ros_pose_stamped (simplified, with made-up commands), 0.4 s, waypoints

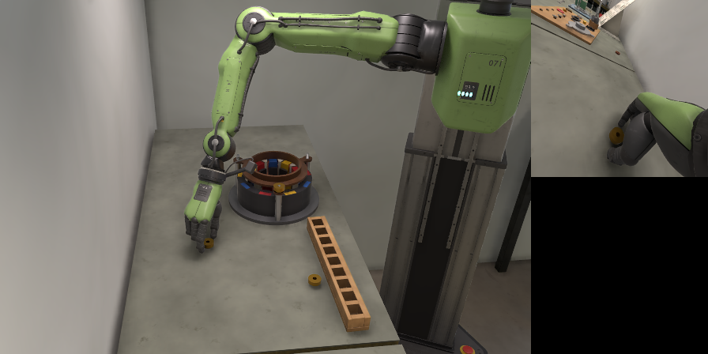R 405 -519 16, 0 0 -100, 100 -4 0, 27, tips 15 18 124, 15 76 125, 6 44 74, -10 40 66. Base. Camera 1228 -97 725, -82 -28 -50, -34 94 2
pose: {position: {x: 0.4046, y: -0.5192, z: 0.0158}, orientation: {x: 0.721, y: 0.693, z: 0.001, w: 0.000}}
gripper: {position: 0.0270}
thumb: {thumb_x: 0.0151, thumb_y: 0.0179, thumb_z: 0.1240}
index: {index_x: 0.0148, index_y: 0.0759, index_z: 0.1251}
middle: {middle_x: 0.0061, middle_y: 0.0439, middle_z: 0.0744}
ring: {ring_x: -0.0103, ring_y: 0.0401, ring_z: 0.0659}
base: {forward: 0.0000, left: 0.0000, turn_left: 0.000}

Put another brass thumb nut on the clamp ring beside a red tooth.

pose: {position: {x: 0.4044, y: -0.5193, z: 0.0154}, orientation: {x: 0.722, y: 0.692, z: 0.001, w: 0.000}}
gripper: {position: 0.0196}
thumb: {thumb_x: 0.0151, thumb_y: 0.0229, thumb_z: 0.1240}
index: {index_x: 0.0149, index_y: 0.0708, index_z: 0.1251}
middle: {middle_x: 0.0060, middle_y: 0.0442, middle_z: 0.0742}
ring: {ring_x: -0.0103, ring_y: 0.0401, ring_z: 0.0660}
base: {forward: -0.0001, left: 0.0000, turn_left: 0.000}
